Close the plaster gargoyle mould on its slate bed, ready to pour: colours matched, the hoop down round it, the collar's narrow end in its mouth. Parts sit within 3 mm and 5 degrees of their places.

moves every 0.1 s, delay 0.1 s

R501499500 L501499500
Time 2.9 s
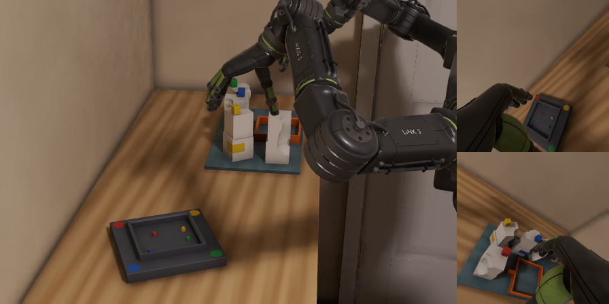C526 R551643673500600500406500535096t515488623i521606624m504606625r487607622l472604602e623625716 L509628574500600501594500465096t515512623i521394624m504394625r487393622l472396602e543614497

hold
Ri501500500r500489501l500498501
Ri502500500m501500500r500458494l502476507
Rm502500500r502436467l506446496
Rm502500500r503448447l507438468
Ri501500500r502475456l504461454
Rl502488462
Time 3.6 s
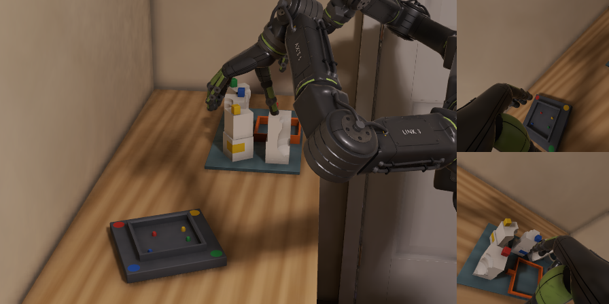C526 R551643673500600500406500535096t515488623i523606624m506606625r490540581l478542587e623625716 L509628574500600501594500465096t515512623i521394624m504394625r487393622l472396602e543614497

Rl500500484
Rr500501495l501500495
R501497499 L501497499
R501491499e500492500 L501491499e500492500
R501483500l500501499e500483500 L501483500e500483500
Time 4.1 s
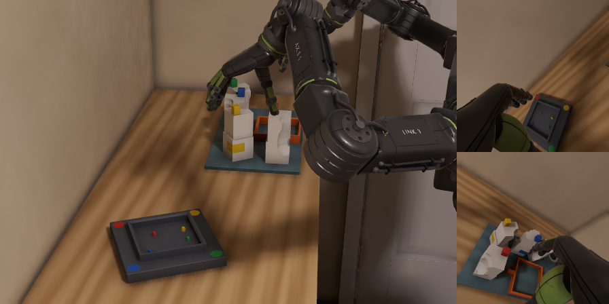C526 R551643673500600500406500535096t515488623i524605624m506606625r490540567l479538561e623625716 L509628574500600501594500465096t515512623i521394624m504394625r487393622l472396602e543614497

R501476500e500478500 L501476500e500478501
R501475500e498479499 L502475500e499479502
R501476500e499480499 L502475500e499479502
R501480500e500481500 L501479500e500480500
R502480500e500481500 L501480499e500481500
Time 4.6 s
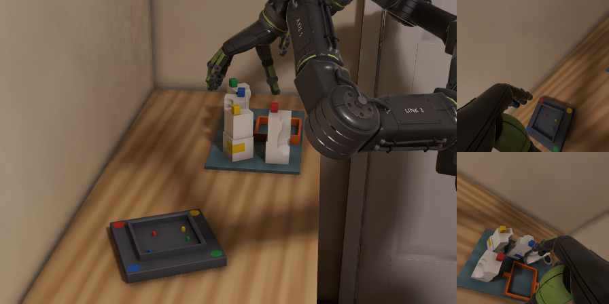C526 R551632673500600500406500535096t515488623i524605624m506606625r490540566l479539560e622615716 L509616574500600501594500465096t515512623i521394624m504394625r487393622l472396602e543603497

R502479499e500481500 L501480499e500481500
R501481499e500482500 L501481500e500482500
R501483499e500484500 L501483500e499484500
R501481500e500482500 L501481500e499482500
R501482500e501481501 L501482500e500480499
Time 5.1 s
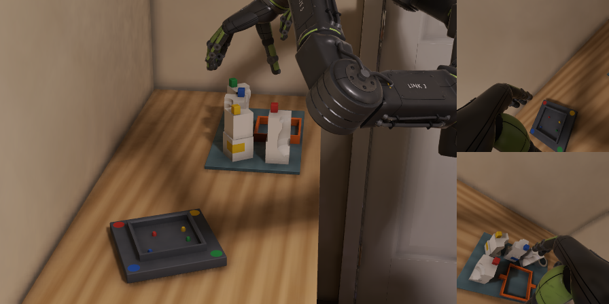C526 R551622673500600500406500535096t515488623i524605624m506606625r490540566l479539560e622605716 L509606574500600501594500465096t515512623i521394624m504394625r487393622l472396602e543593497

R501489500e502486501 L501489499e501486498
hold
hold
L502498500
hold
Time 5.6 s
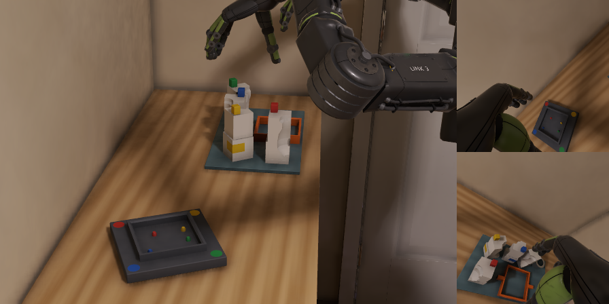C526 R551617673500600500406500535096t515488623i524605624m506606625r490540566l479539560e623599716 L509602574500600501594500465096t515512623i521394624m504394625r487393622l472396602e543588497

hold
B501502503
B503507514
B507516530
B510525546
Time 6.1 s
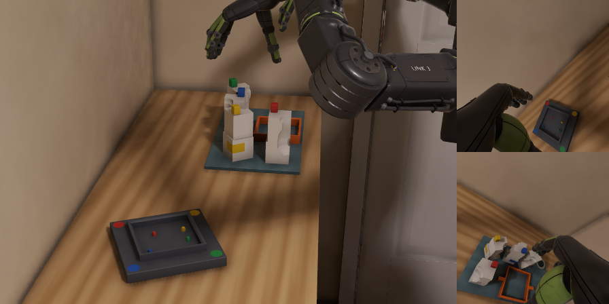C526 R550617671500600499406500534096t515488623i524605624m506606625r490540566l479539560e620599715 L509601572500600501594500466096t515512623i521394624m504394625r487393622l472396602e544587494

B512532558
B513536566
B514538569
B514537567
B513533561
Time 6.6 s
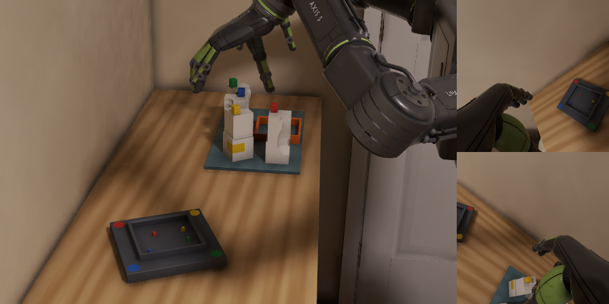C526 R521617634501600500401501512096t515488623i524605624m506606625r490540566l479539560e581599694 L502602529500600501599500487096t515512623i521394624m504394625r487393622l472396602e555588462

B510527551
B507520538
B505511522
hold
hold
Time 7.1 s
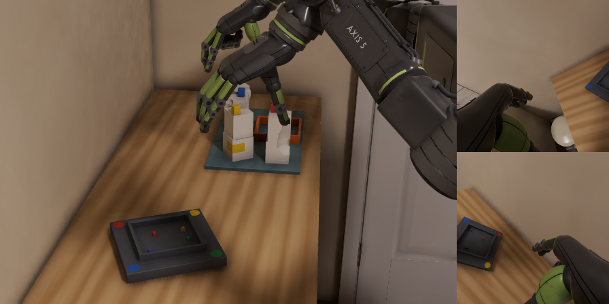C526 R506617603500600500400500496096t515488623i524605624m506606625r490540566l479539560e555599672 L506602496500600501600500504096t515512623i521394624m504394625r487393622l472396602e568587439

hold
hold
hold
hold
hold
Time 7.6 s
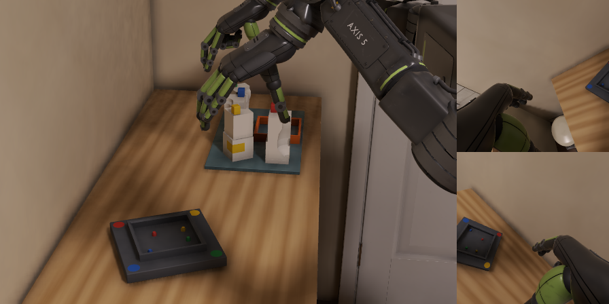C526 R506617604500600500400500496096t515488623i524605624m506606625r490540566l479539560e555599672 L506602497500600501600500504096t515512623i521394624m504394625r487393622l472396602e568587439

hold
hold
hold
R501505509500505500500t500510501i500492501m500489500
R502512520500511500500t500512501m500488500
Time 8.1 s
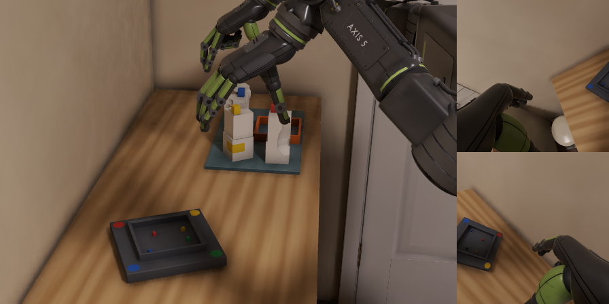C526 R506617604500600500400500496096t515488623i524605624m506606625r490540566l479539560e555599672 L505602497500600501600500504096t515512623i521394624m504394625r487393622l472396602e568587439

R502520534500517500500t500508501i500493501m500489500
R502526545500523500500t500504500i500495500
R503531552500526500500t500504500i500497500
R503533555500528500500t500513501i500494501m500495500r500500498l500500498
R503534555501529500500t500504500i500499500m500498500r500500499l501500500
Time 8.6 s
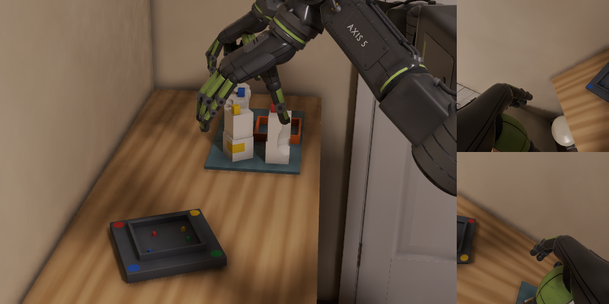C526 R507631626500600499406501535078t515501624i524594626m506593625r490540566l479539560e570605683 L506602497500600501600500504096t515512623i521394624m504394625r487393622l472396602e568587439

R502534555501529500500t500497500m500501500r501500500
R502534555501529501500r500500501l500500501
R502533555501529501500
R503531551501528500500
R503527546501525500500e508499503
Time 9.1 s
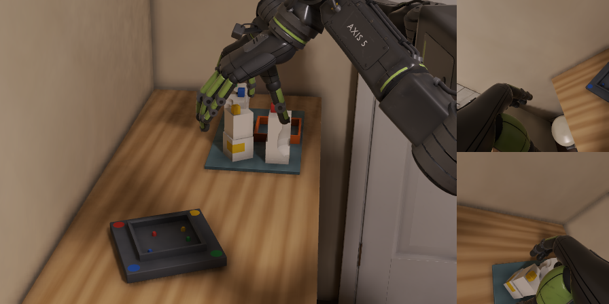C526 R507648653500600499434500575078t515501625i524593626m506593625r490540566l479539559e580608687 L505602497500600501600500504096t515512623i521394624m504394625r487393622l472396602e568588439

R502520534501518500500e505498502
R501512523501512501500e503501501
R501506510500506500500
R501501502500502500500
R501498499
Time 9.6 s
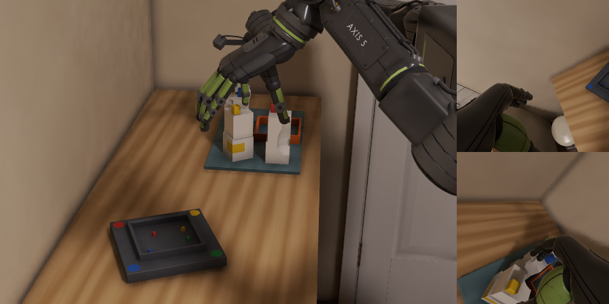C526 R508659670500600499460501592078t515500625i524593626m506593625r490540566l478539560e584608688 L505602497500600501600500504096t515512623i521394624m504394625r487393622l472396602e568588439

hold
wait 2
R501498498
R502497498
hold
hold
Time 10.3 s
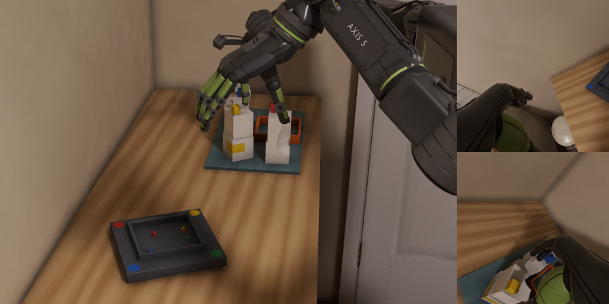C526 R508658669500600500460500592078t515500625i524593626m506593625r490540566l478539560e584608688 L505602497500600501600500504096t515512623i521394624m504394625r487393622l472396602e568588439

hold
R500507498t500504500i500496500m500495500
R499515497
R499523497t500504500i500496500m500495500
R500527499t500504500i500496500m500495500
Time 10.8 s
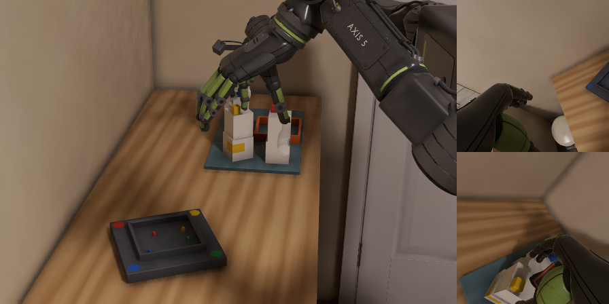C526 R508664669500600500460500592070t515504625i524589626m506589625r490540566l478539560e582610688 L505602497500600501600500504096t515512623i521394624m504394625r487393622l472396602e568588439

R501522499t500504500i500496500m500495500
R501514499t500504500i500496500m500495500
R502506499t500504500i500496500m500495500
R501501500t500504500i500496500m500495500
Rt500504500i500496500m500495500
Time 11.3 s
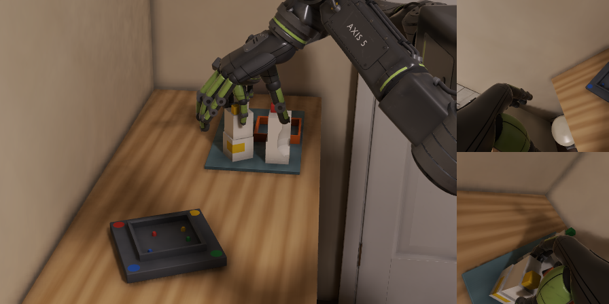C526 R508672669500600500461500592058t515509625i524583626m506582626r490540566l478539560e582612687 L505602497500600501600500504096t515512623i521394624m504394625r487393622l472396602e568588439

Rt500504500i500495500m501500500
Rt500504500i500495500m500501500
Rt500504500i500495500
Rt500499500i500499500m500499500
R501498499t501512498i500494499m500493498r500500499l501500499
R501495499t502525495i499487498m500487497r500500497l501500497
R501491499t502535491i498482496m500483495
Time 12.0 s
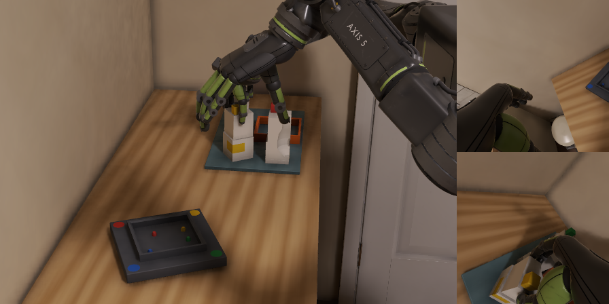C526 R508672669500600500460500592051t515514624i524580625m506580625r490540566l479539559e582612687 L505602497500600501600500504096t515512623i521394624m504394625r487393622l472396602e568588439

R501484499t502533492i498482497r500500497
R501479499t502534491i498480496m499482495r500500497l501500498
R501479500t503535491l501501498
R501483500m499483496r500500497l500500498
R501490499m500486496r500500497l500500498
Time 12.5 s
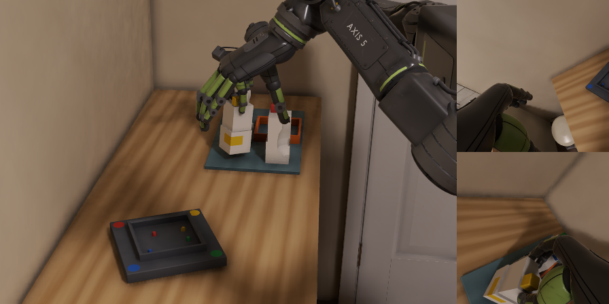C526 R508664669500600500460500592047t515515624i524578625m506576625r490540561l479540555e582610688 L505602497500600501600500504096t515512623i521394624m504394625r487393622l472396602e568588439

R501495499
Rm500487496r500501497l500501498
hold
R501498499500499500500
R500497495500496500500r500501499l500501499
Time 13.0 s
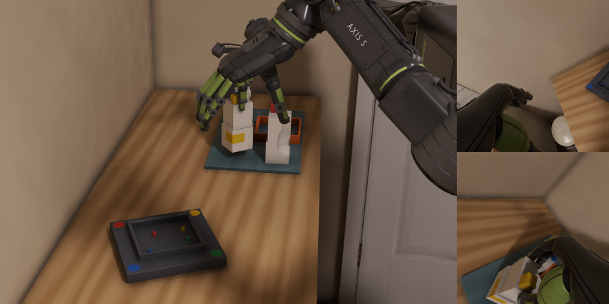C526 R508663669500600500460500592047t515515624i524578625m506576625r490541557l478541552e583610688 L505602497500600501600500504096t515512623i521394624m504394625r487393622l472396602e568588439

R498496489500492500500
R495495482500486500500
R494495477500481500500t504535490r499501499l500501499
R493495472500476500500
R492494469500473501500
